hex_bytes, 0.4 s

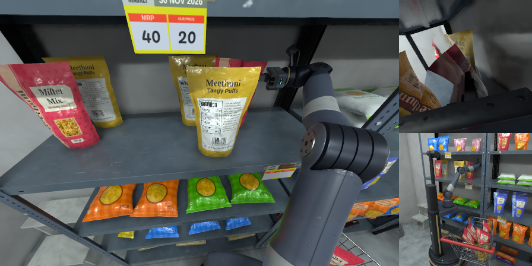R 183 145 536, -97 9 24, 24 0 97, 2. Base. Head 13 38. Camera 1616, 0 61 79, 100 0 0

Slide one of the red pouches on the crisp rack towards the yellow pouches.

7D781A7B18057F17FD9E7800800800800800
